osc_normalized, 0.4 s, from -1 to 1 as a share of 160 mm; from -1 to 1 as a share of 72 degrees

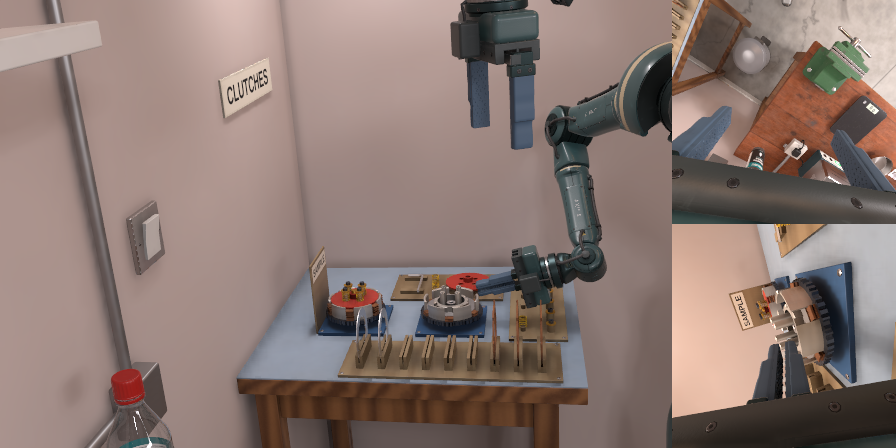R 329 -401 73, 89 -38 -25, -23 10 -97, 5. L 517 212 537, 0 0 -100, 0 100 0, 110. Base. Camera 823 1022 724, -14 -94 -31, -98 18 -9

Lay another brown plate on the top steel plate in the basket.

[0.012, 0.228, 0.176, 0.117, 0.285, -0.002, 0.61, 0.000, 0.000, 0.000, 0.000, 0.000, 0.000, -1.00, 0.000, 0.000, 0.000]
